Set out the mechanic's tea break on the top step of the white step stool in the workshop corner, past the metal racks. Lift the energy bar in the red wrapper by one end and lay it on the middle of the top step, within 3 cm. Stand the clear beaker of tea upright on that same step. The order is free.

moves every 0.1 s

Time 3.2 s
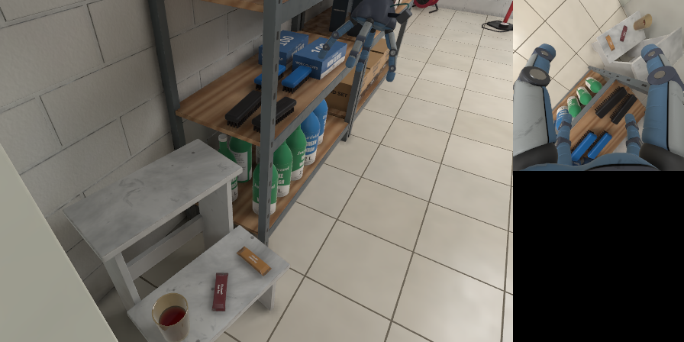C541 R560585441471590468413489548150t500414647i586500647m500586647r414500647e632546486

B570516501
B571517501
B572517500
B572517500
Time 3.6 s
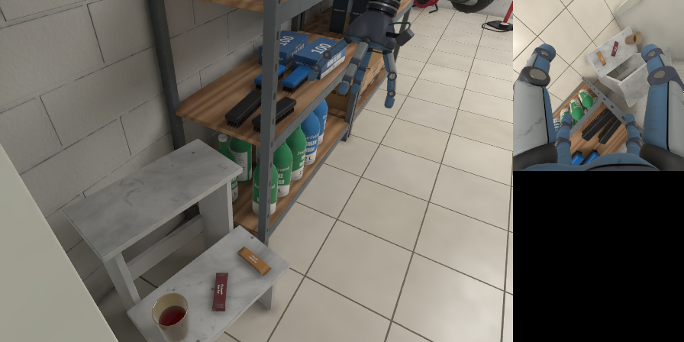C541 R550585410471590467413489548150t500414647i586500647m500586647r414500647e622546456

B571516501
B569516501
B567515500
B564515500
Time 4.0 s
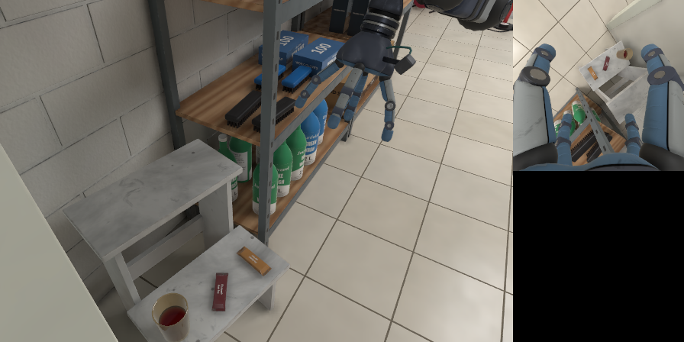C541 R540585382471590467413489548150t500414647i586500647m500586647r414500647e612546427

B561514500
B558514500
B554513500
B549511501
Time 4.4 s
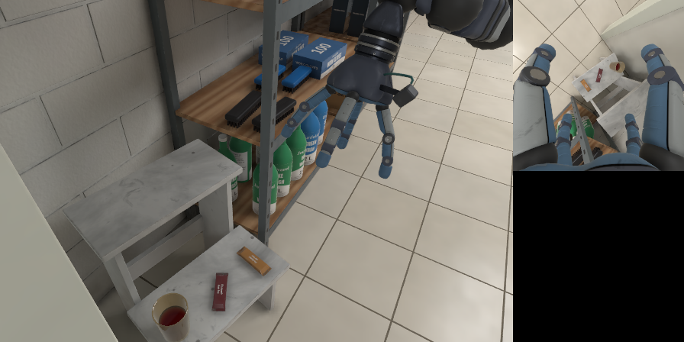C541 R532585357471590467413489548150t500414647i586500647m500586647r414500647e604546402

B543510501
B538509500
B532507500
B526506500
